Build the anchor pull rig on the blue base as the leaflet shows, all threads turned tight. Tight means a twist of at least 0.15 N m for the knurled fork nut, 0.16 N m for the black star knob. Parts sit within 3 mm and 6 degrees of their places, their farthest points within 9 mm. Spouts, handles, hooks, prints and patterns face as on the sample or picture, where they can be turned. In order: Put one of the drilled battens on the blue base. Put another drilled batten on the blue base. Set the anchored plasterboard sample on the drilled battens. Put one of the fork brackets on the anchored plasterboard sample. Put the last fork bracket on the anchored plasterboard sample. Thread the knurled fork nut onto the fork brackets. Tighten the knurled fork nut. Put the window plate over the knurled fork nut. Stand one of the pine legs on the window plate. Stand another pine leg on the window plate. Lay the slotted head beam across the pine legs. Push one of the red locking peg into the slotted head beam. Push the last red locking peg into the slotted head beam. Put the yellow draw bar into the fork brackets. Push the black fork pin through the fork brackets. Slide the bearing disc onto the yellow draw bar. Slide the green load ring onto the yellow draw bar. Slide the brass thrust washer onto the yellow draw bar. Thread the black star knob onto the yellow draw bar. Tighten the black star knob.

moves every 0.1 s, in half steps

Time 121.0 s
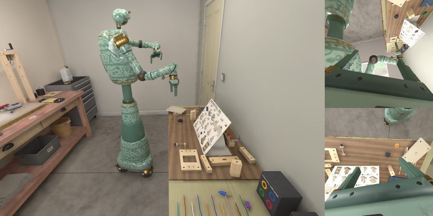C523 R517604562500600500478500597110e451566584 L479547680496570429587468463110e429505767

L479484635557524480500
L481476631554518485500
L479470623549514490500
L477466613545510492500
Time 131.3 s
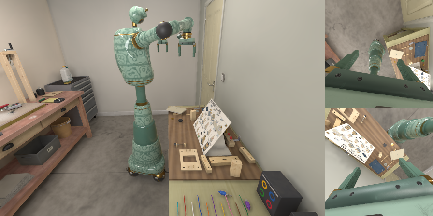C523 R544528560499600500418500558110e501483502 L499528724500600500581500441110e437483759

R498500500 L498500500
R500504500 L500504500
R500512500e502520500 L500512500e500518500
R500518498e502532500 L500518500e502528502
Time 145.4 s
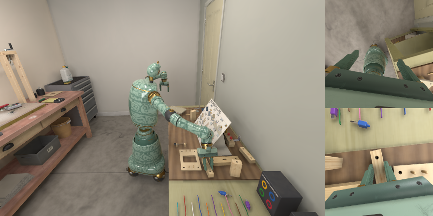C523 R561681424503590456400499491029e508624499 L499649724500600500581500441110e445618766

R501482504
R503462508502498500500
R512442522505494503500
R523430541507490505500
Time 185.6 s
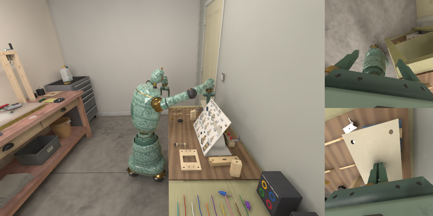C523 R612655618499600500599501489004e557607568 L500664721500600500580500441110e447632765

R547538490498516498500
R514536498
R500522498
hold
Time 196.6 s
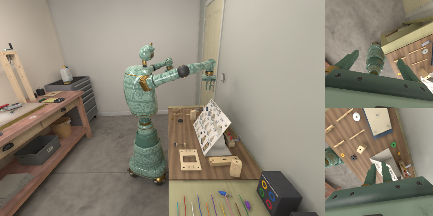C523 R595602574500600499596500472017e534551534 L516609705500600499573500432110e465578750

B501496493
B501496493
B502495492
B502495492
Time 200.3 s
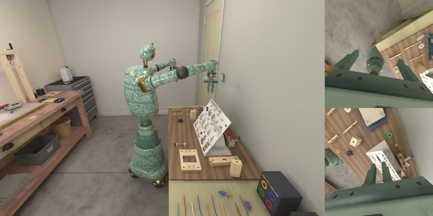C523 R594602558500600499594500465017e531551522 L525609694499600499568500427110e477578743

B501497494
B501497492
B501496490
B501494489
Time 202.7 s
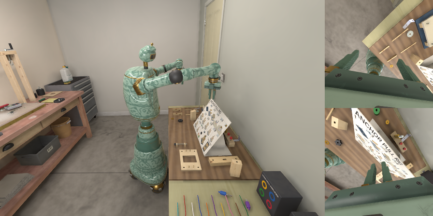C523 R587603523500600500587500451017e519551498 L540609669499600500556500417110e500578725

hold
hold
hold
hold
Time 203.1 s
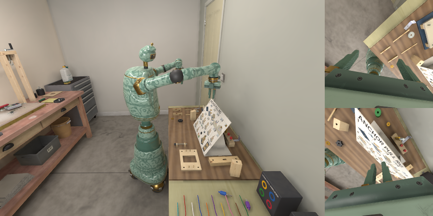C523 R587603524500600500587500451017e519551499 L539609669499600500556500417110e499578725

hold
hold
hold
hold
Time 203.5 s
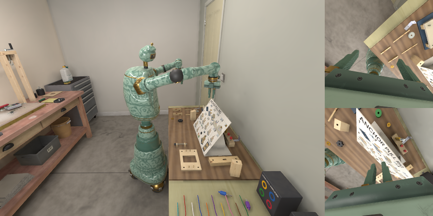C523 R587603525500600499587500451017e519551499 L539609670499600500556500417110e499578726

hold
hold
hold
hold
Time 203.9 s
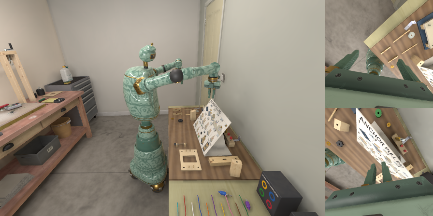C523 R587602525500600499587500451017e519551499 L539609670499600500556500417110e499578726

hold
hold
E510508
E535526
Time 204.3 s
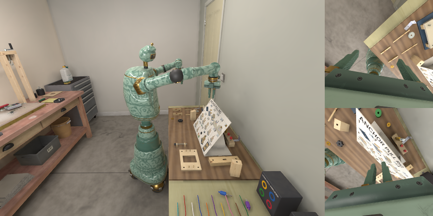C523 R587603525500600499587500451017e519551499 L539609670499600500556500417110e499578726

E566548
E589564
E592566
E572553
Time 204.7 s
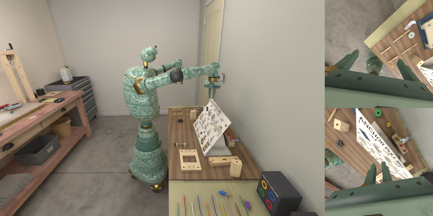C523 R587603525500600499587500451017e519551499 L539609670499600500556500417110e499578726

hold
hold
hold
hold
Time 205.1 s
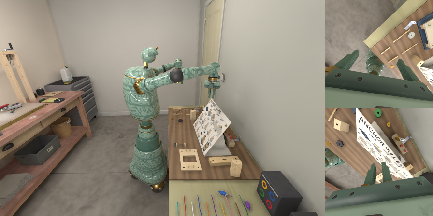C523 R587603525500600499587500451017e519551499 L539609670499600500556500417110e499578726

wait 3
B500498500
B500492499
B499484497
B498474494
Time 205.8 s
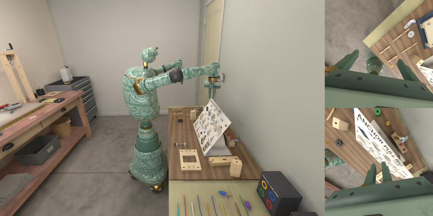C523 R587602522500600499587500451017e518551496 L539609667499600499556500417110e499578722

B498465493
B498459492
B497453491
B497449489
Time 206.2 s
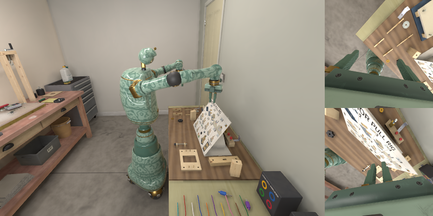C523 R582603500500600499586500449017e513551476 L538609646499600499554500416110e499578703

B497446489
B497445489
B497445489
B497448489
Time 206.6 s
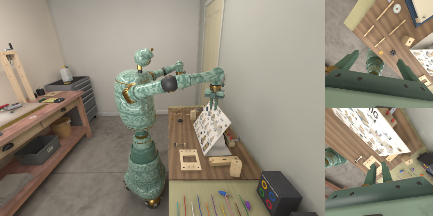C523 R574603471500600499584500446017e505551450 L536609619499600500551500414110e499578677

B497452490
B497457491
B498463493
B499471495
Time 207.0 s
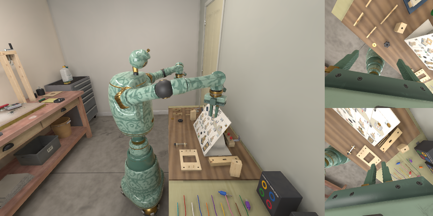C523 R568603448500600500582500443017e497551429 L533609597499600500549500413110e498578656

B499479496
B499488497
B500497497
B500500491
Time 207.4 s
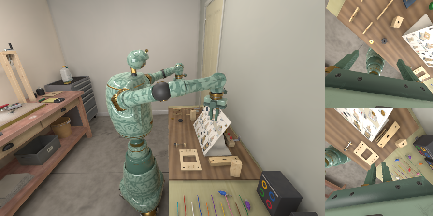C523 R565603441500600500582500443017e495551423 L532609590499600500548500412110e498578650

B500499481
B501498471
B501498461
B501497452
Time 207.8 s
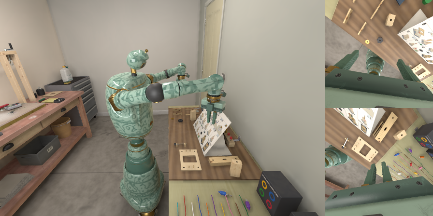C523 R558603429500600499577500436017e486551417 L538609581499600500540500408110e509578643

B502497444
B502496437
B501496431
B501496427
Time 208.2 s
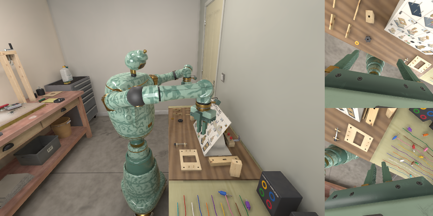C523 R538603406500600499563500422017e465551407 L547609558499600500522500402110e530578625

B502495424
B502495423
B502495423
B502495424
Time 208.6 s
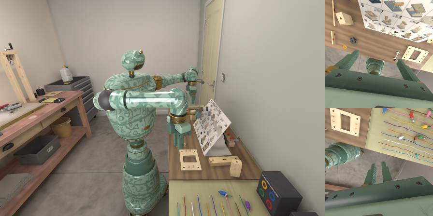C523 R511603385500600500546500411017e436551401 L551609532499600500501500400110e551578597

B502496427
B501496432
B501496437
B501497444
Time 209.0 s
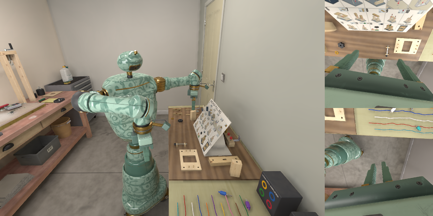C523 R478603369500600500525500403017e409551401 L550609504499600500479500402110e563578568

B501497452
B501498461
B501498471
B501499481
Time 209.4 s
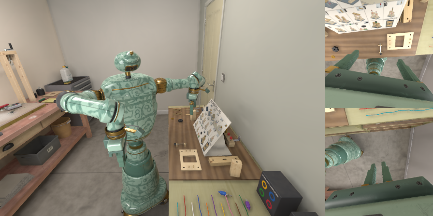C523 R456603363500600500511500401017e394551404 L546609487499600500466500406110e568578551

hold
hold
hold
hold
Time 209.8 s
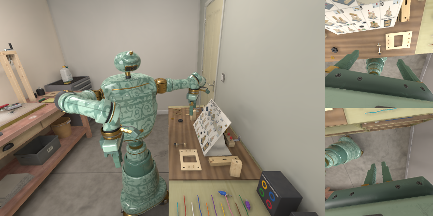C523 R452602363499600500509500400017e393551404 L545609484499600500464500407110e568578549

hold
hold
hold
E501500
E511500
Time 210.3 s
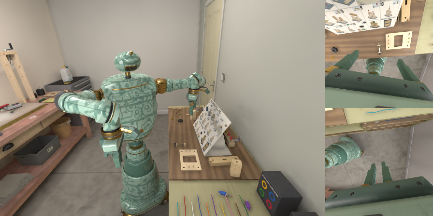C523 R452603363499600500509500400017e393551404 L545609484499600500464500407110e568578549

E533500
E564500
E595500
E622500
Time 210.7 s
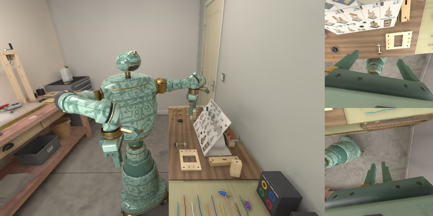C523 R452603363499600500509500400017e393551404 L545609484499600500464500407110e568578549

E641500
E652500
E652500
E643500
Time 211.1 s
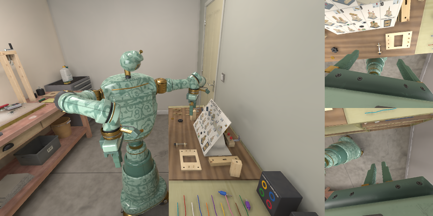C523 R452603363499600500509500400017e393551404 L545609484499600500464500407110e568578549

E625500
E598500
E565500
hold
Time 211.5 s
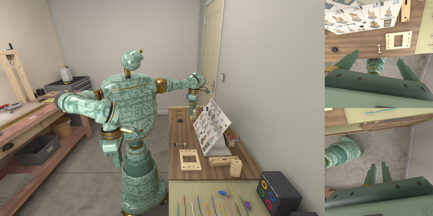C523 R452603363499600500509500400017e393551404 L545609484499600500464500407110e568578549

hold
hold
hold
hold
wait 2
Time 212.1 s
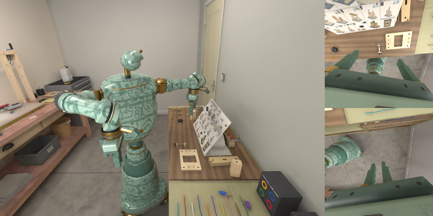C523 R452603363499600500509500400017e393551404 L545609484499600500464500407110e568578549

L514494504501486503460
L529488508501470507460
L547480511502452512460
L563476516505436515460
